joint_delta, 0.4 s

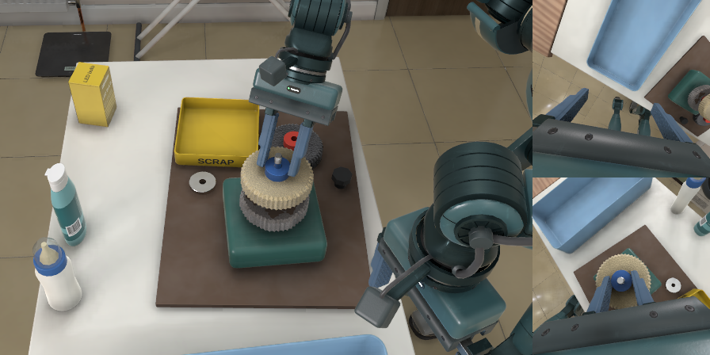R joints 113 43 -103 101 -80 59 14, 534 -112 169, 38 36 -85, 70 -72 1, 35. L joints 124 27 -112 65 119 -98 35, 543 198 253, 0 0 -100, 0 -100 0, 110. Torso joints 260. Base. Camera 813 379 804, -30 -57 -76, -91 42 5

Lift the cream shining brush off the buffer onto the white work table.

R549485522458560554472496 L501499500499500499500500 T499 B500500500
